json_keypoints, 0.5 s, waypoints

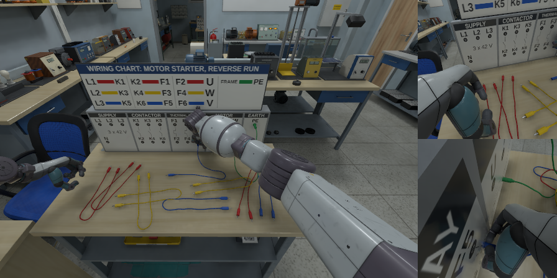R 942 60 876, 42 48 -77, 0 -85 -53, 0, tips 21 43 133, 27 69 136, 9 55 81. L 643 543 921, 4 -42 -91, -100 -7 -1, 13, tips 24 -35 133, 26 -82 136, 8 -54 93. Base. Head 0 38. Camera 160 0 1520, 79 0 -61, 0 -100 0
{"right": {"points": [890.9, 2.4, 967.7, 941.6, 68.6, 880.9, 941.6, 51.6, 870.2], "thumb": [21.1, 43.3, 133.3], "index": [27.1, 69.1, 136.4], "middle": [8.7, 54.9, 80.9]}, "left": {"points": [638.3, 594.1, 1029.9, 627.1, 542.3, 921.0, 659.9, 544.7, 921.5], "thumb": [24.3, -34.7, 132.9], "index": [25.7, -81.6, 135.7], "middle": [8.3, -54.3, 92.9]}, "base": [0.0, 0.0, 0.000], "head": [-0.001, 0.663]}

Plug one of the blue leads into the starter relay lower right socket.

{"right": {"points": [875.4, -4.2, 978.9, 925.8, 64.1, 893.3, 926.0, 43.7, 880.5], "thumb": [22.0, 38.2, 133.3], "index": [27.9, 74.3, 136.6], "middle": [8.6, 54.9, 81.5]}, "left": {"points": [661.3, 598.9, 1103.5, 628.1, 547.7, 998.8, 659.2, 537.4, 999.2], "thumb": [24.5, -34.8, 132.8], "index": [25.4, -81.3, 135.6], "middle": [8.3, -54.3, 93.0]}, "base": [-0.4, 0.1, 0.000]}
